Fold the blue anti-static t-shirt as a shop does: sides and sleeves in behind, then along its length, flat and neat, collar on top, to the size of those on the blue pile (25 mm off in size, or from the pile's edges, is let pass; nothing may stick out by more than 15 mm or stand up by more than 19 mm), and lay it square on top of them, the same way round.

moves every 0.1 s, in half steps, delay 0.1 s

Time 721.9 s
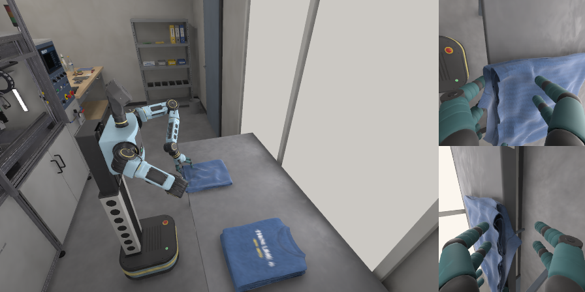C534 R441742491577560522442580484071t519456631i519544631m481544631r481456631e448676430 L442732532539591511588459525072t519544631i519456631m481456631r481544631e416636587

R539494510500500498500e494502466
R539484510498500508500e504484468
R530476509497500516500
R520474505495498520500
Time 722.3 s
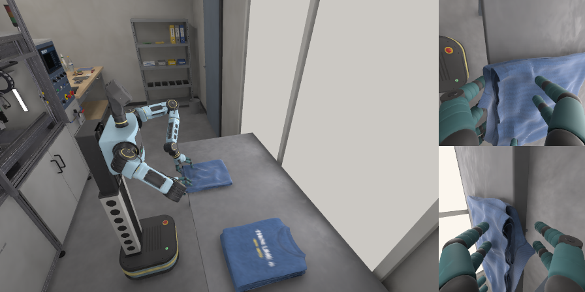C534 R448741492577560521442580484071t519456631i519544631m481544631r481456631e446678425 L442732532539591511588459525072t519544631i519456631m481456631r481544631e416636587

R512476503495500520500
R508478502495500520500
R506482504495500520500
R506484502493500522500
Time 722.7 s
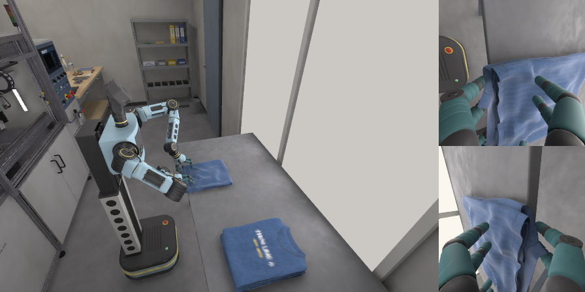C534 R450737493569570519433572482071t519456631i519544631m481544631r481456631e448672421 L442732532539591511588459525072t519544631i519456631m481456631r481544631e416636587

R506486502493500520500
R504488502495500520500
R504488502495500520500
R504490502495500518500
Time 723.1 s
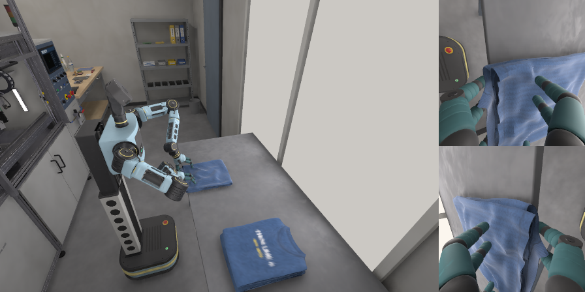C534 R451735493560579517424562479071t519456631i519544631m481544631r481456631e450669419 L442732532539591511588459525072t519544631i519456631m481456631r481544631e416636587

R504490502495500518500
R506492502495500516500
R504492500495500516500
R504494502497500516500
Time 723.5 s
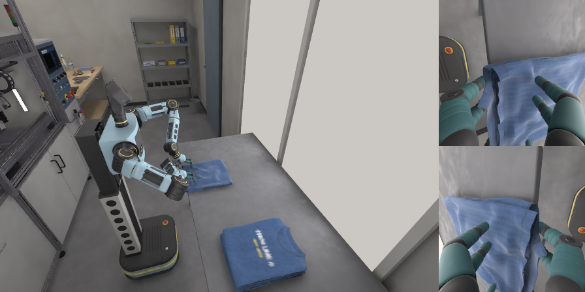C534 R452734493551585514418553477071t519456631i519544631m481544631r481456631e451666418 L442732532539591511588459525072t519544631i519456631m481456631r481544631e416636587

R502494502497500514500
R502494502497500514500
R502494500497500512500
R502496500496500510500
